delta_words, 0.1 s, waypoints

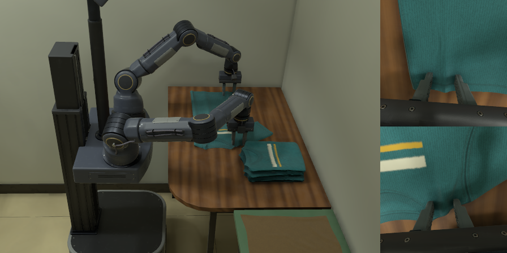R 250 1148 1553, 1 100 0, 100 -1 3, 35. L 237 1148 1979, 0 100 4, -100 1 -2, 39. Base. Camera 1163, 2 57 82, 100 -3 0

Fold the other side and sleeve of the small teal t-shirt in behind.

R left 1 down 3 tipaway 0 close 1 L left 2 down 3 tipaway 0 close 4 B500500500
